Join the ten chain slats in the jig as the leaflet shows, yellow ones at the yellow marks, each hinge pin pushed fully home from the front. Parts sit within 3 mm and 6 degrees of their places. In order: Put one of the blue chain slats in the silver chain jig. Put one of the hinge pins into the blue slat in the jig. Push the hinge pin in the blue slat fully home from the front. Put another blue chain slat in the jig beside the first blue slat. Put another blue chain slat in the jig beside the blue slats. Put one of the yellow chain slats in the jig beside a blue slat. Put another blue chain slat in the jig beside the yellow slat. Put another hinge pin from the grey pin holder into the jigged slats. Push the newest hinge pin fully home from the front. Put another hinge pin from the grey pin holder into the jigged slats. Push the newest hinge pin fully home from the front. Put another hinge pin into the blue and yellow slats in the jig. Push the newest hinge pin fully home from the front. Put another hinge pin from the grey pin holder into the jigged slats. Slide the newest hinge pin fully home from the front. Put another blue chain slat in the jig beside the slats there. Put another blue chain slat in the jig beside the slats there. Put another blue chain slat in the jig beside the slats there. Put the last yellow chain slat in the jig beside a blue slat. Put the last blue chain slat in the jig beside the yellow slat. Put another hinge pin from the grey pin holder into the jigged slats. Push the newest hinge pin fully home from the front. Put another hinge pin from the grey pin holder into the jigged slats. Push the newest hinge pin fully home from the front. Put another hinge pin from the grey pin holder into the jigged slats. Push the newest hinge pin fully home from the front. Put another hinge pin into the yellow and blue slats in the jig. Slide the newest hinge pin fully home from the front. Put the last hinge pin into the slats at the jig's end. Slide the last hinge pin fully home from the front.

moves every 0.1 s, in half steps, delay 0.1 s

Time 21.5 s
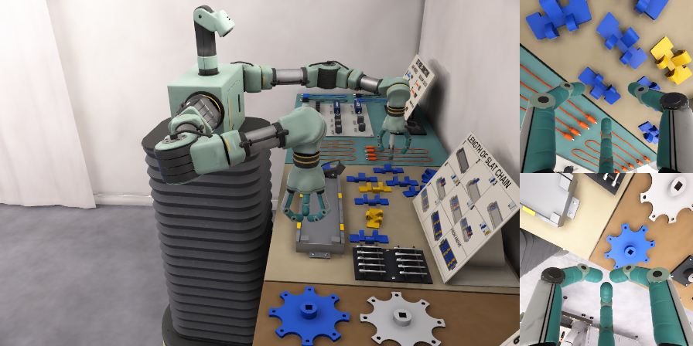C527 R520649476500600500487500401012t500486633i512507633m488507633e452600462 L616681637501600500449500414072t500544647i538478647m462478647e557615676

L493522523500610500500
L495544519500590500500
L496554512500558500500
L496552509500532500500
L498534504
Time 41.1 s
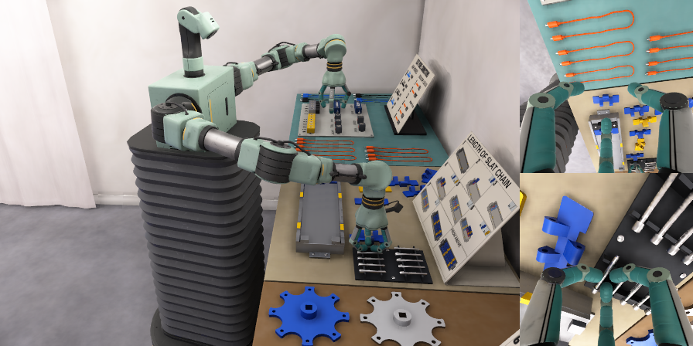C527 R569700512500600500487500401012t500486633i512507633m488507632e503621497 L566650682500600500597500526072t500544647i538478647m462478647e515608727

hold
R494502499502498499500t500505500i496497500m503498501
hold
Rt500505500i496497500m503498501
R496502498500500500500t500500499i495497499m504497500
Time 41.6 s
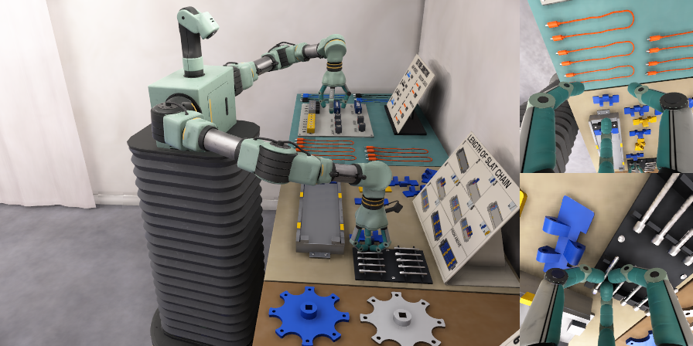C527 R569700512500600500488500401006t500488634i509506634m491506633e502621497 L566650682500600500597500526072t500544647i538478647m462478647e515608727

Rt500499499i495497499m504497500
Ri495497499m504497500
Rt500502499i498499498m501499499
Rt500505498i496497496m503498497
R496492500t500505497m504497496
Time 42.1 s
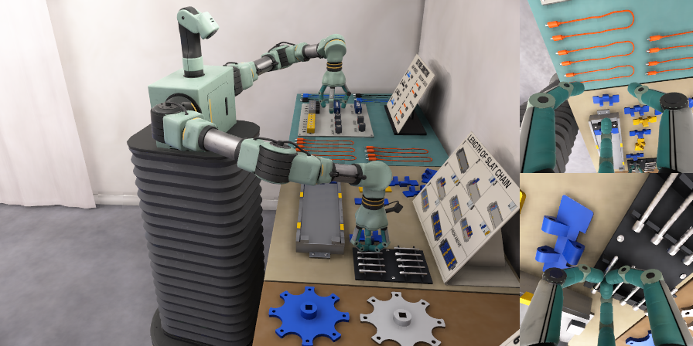C527 R569700512500600500488500401003t500488633i507504633m493505633e503621497 L566650682500600500597500526072t500544647i538478647m462478647e515608727

R496474500
R496444500
R494408506t500504498
R481400535
R464418583
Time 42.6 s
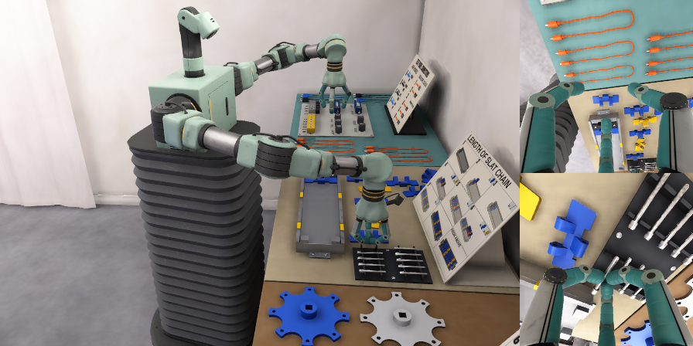C527 R569689513500600500488500401003t500488633i507505633m493505633e502614495 L566650682500600500597500526072t500544647i538478647m462478647e515608727

R445448628
R434474656
R429488668
R428496673
R426498674
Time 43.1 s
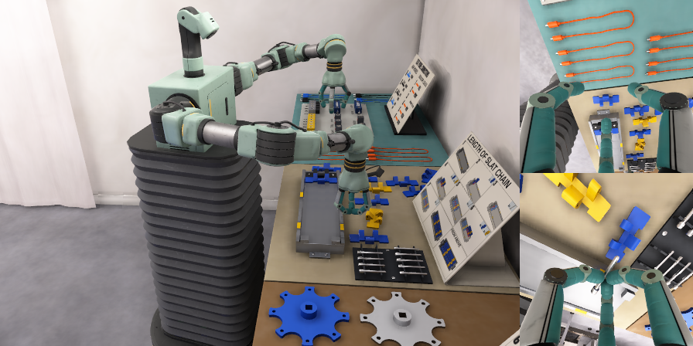C527 R558683542500600500488500401003t500488633i507505633m493505633e504609498 L566650682500600500597500526072t500544647i538478647m462478647e515608727

R426498674
R426496674
R426496674
R426498674
R426498674
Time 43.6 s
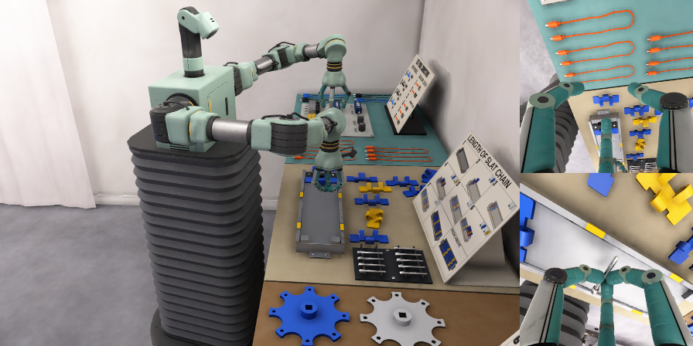C527 R544683577500600500488500401003t500488633i507505633m493505633e513610515 L566650682500600500597500526072t500544647i538478647m462478647e515608727

R426498674e539520633
R425498673e530522641
R432510657e522532635
R445532628
R459550586
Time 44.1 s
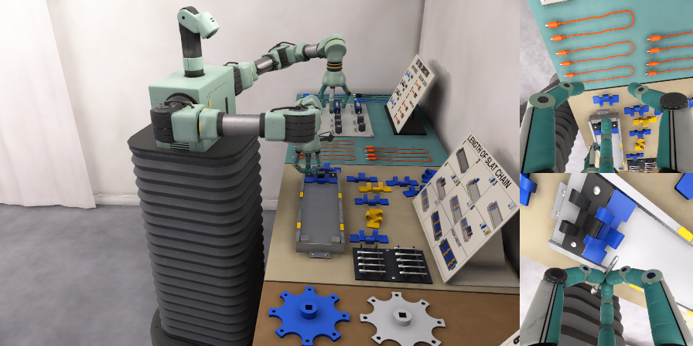C527 R531686611500600500488500401003t500488633i507505633m493505633e519614541 L566650682500600500597500526072t500544647i538478647m462478647e515608727

R477554547
R490540518
R497522502
hold
hold
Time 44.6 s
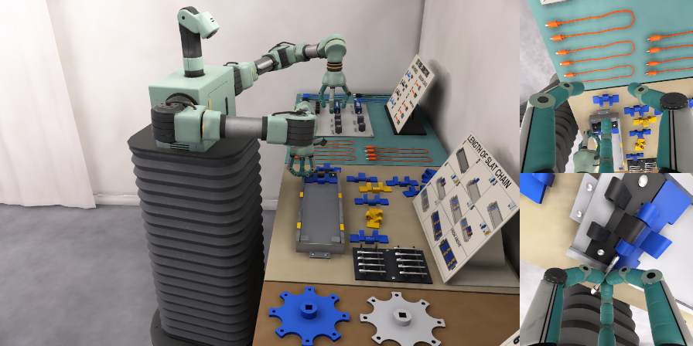C527 R529693615500600500488500401003t500488633i507505633m493505633e519620547 L566650682500600500597500526072t500544647i538478647m462478647e515608727

hold
R497498499
R497498499
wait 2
R499498498
R502498499
R504498500
